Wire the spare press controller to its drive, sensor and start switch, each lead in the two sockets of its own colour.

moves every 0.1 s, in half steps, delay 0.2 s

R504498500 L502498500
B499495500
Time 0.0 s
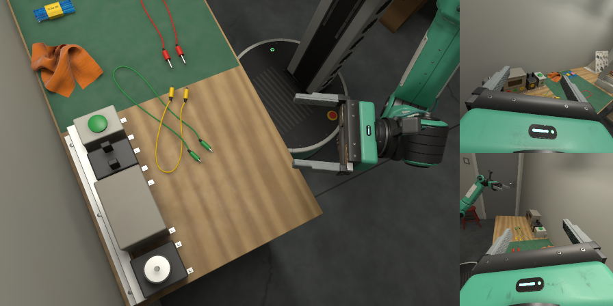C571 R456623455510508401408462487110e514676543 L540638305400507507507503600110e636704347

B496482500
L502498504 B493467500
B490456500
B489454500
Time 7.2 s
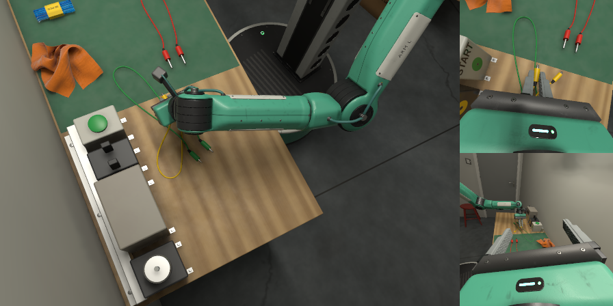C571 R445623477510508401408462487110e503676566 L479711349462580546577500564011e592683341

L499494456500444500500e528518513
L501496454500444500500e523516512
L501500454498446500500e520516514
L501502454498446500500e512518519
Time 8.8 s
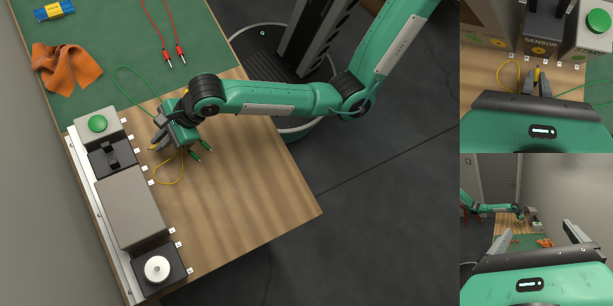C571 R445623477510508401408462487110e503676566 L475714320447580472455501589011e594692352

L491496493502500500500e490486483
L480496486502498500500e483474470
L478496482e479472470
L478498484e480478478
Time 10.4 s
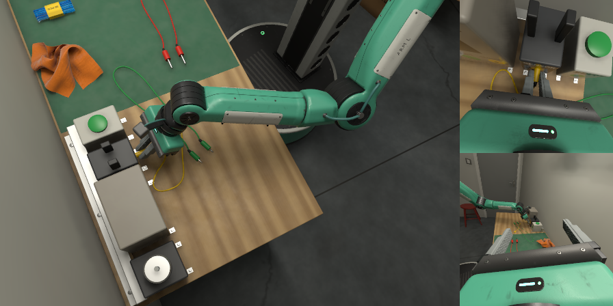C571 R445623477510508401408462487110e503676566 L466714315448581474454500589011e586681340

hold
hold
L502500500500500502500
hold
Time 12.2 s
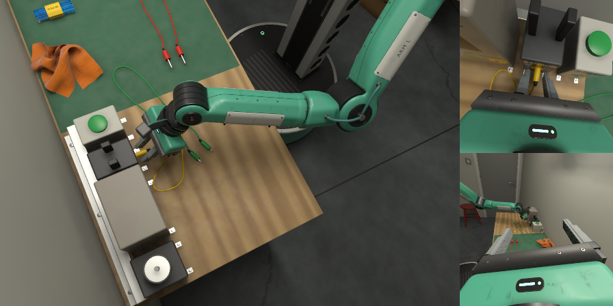C571 R445623477510508401408462487110e503676566 L467714315447580473454499589027e588682340

L542462538500532500500
L537474544500548500508
L529486545502556500500
L523494544502560500504
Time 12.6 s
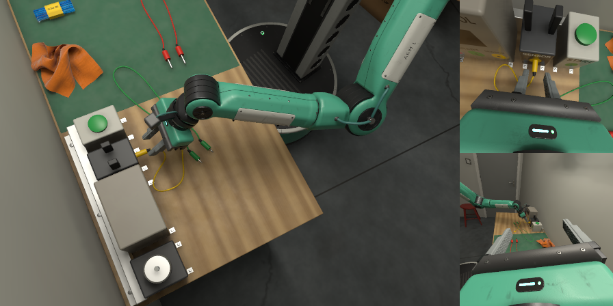C571 R445623477510508401408462487110e503676566 L473708321443580482469500595037e597680335

L518498542500560500500
L516500541500558502503
L518502540502558500500
L520502538502558500500e495488490
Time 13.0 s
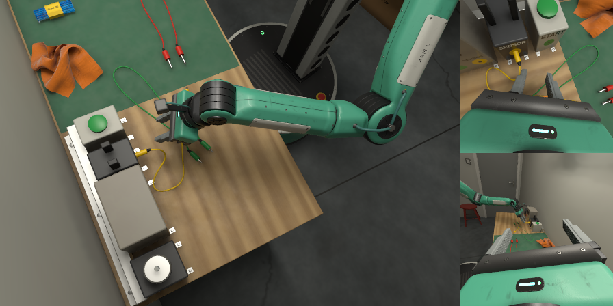C571 R445623477510508401408462487110e503676566 L477707329441580504506500600040e602677331

L520504538502558500500
L520506538500558500503
L520504538500558502500
L522504536500558502500
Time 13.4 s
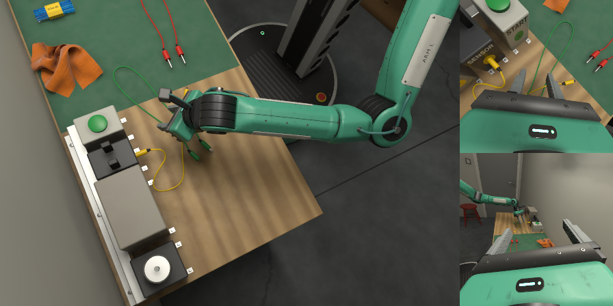C571 R445623477510508401408462487110e503676566 L481708338448580529547499588043e602674328

L524506536500558500500
L524506534500558500500
L524506534500558500500
L524506534500558500500
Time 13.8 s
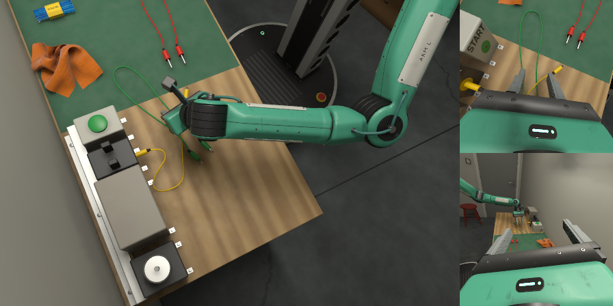C571 R445623477510508401408462487110e503676566 L485709346464580547580500560046e597672327

L523508532500558500500
L523508530500556500500
L523506524500548500500e461496512
L518504518500538500500
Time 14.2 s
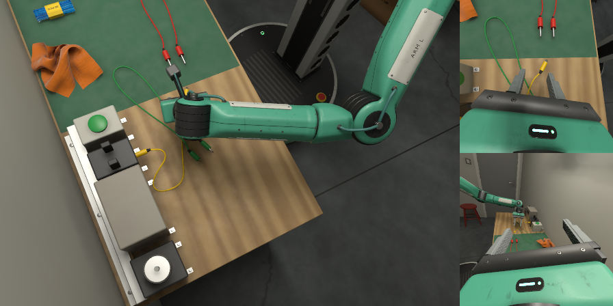C571 R445623477510508401408462487110e503676566 L489711353487580558598500521046e589669328

L511502511500522500500
hold
hold
hold
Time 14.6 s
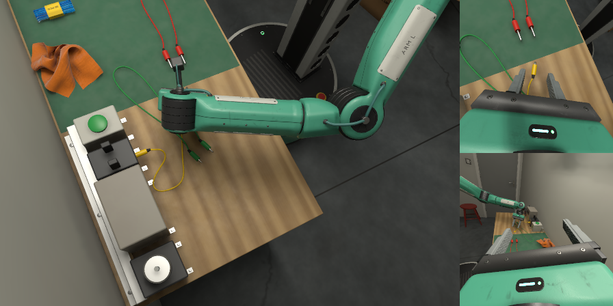C571 R445623477510508401408462487110e503676566 L492712357504580559600500493046e583668330

L499520508500498500475
L498540518
L500542520500498500500
L500534516
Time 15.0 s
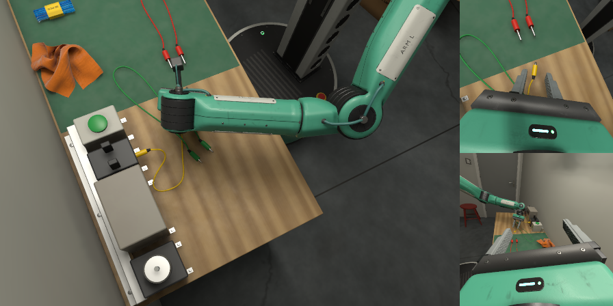C571 R445623477510508401408462487110e503676566 L492715358504580559600500493028e583669330

L501528512
L503522508
L502512504
hold
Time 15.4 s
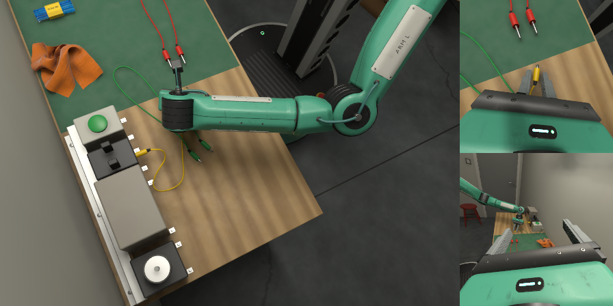C571 R445623477510508401408462487110e503676566 L491723362504580560600500494021e583672333

L504502500498500500479
hold
hold
hold
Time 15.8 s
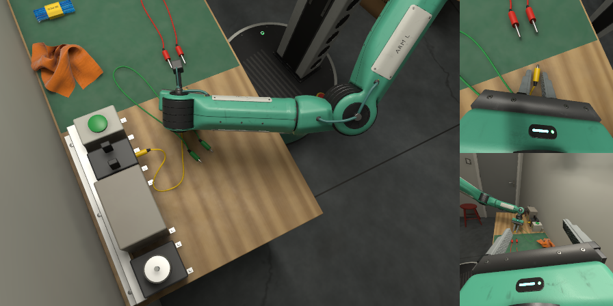C571 R445623477510508401408462487110e503676566 L491724362503581559600500494012e583672333

hold
hold
L503480494500488500500
L500456482500474498500
L496448466502460500500
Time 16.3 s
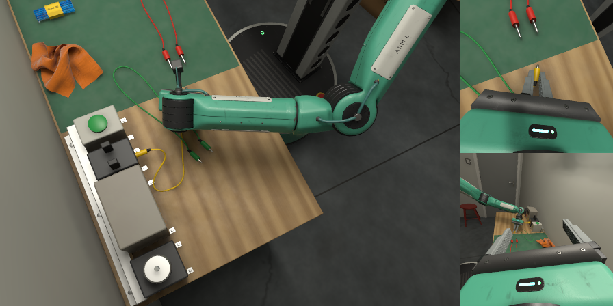C571 R445623477510508401408462487110e503676566 L491723362503581559600500495011e583672333

L495454454502450500500
L494466446500444500500
L494472442500444500500
L496480444500444502500e545506491
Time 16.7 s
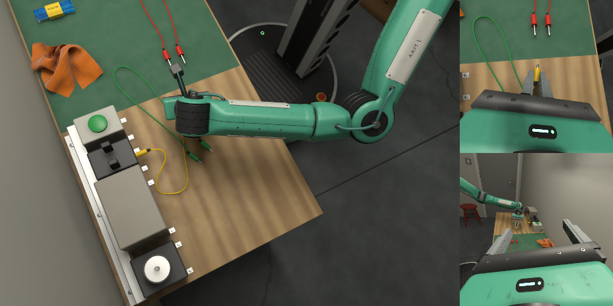C571 R445623477510508401408462487110e503676566 L490713354484580557596500527011e591671329

L496484440500444502500e544508495
L496488440500444500500
L496490438500444500500
L498492438498444500500
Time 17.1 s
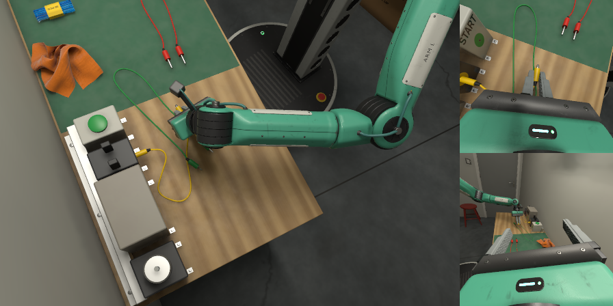C571 R445623477510508401408462487110e503676566 L489710341462580546577500564011e601672326

L500494438498446500500
L499498436500446500500
L499502436500444500500
L501502436498444500500
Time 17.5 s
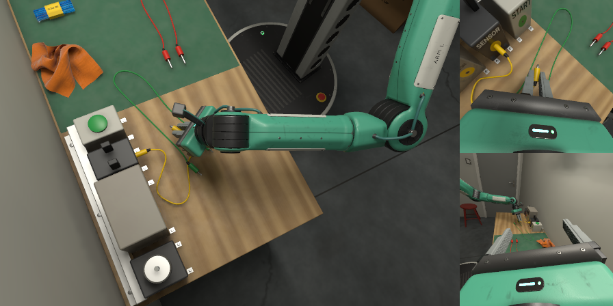C571 R445623477510508401408462487110e503676566 L488708328447581527545500589011e609672325

L501504436498444500500
L500506438500444500500
L498510440500444500500
L492512445498444500500e478524522
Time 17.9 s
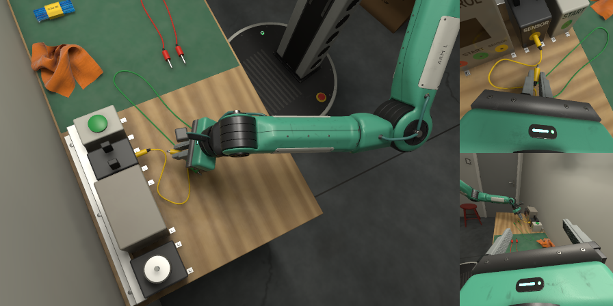C571 R445623477510508401408462487110e503676566 L488710312441581500500500600011e612673326

L489514449498446500500
L486514463500454500500
L485512475500464500500
L491508487498478500500
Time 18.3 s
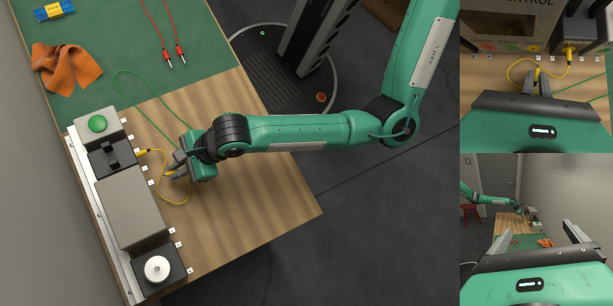C571 R445623477510508401408462487110e503676566 L485713301445581478462499593011e607678330

hold
hold
hold
hold
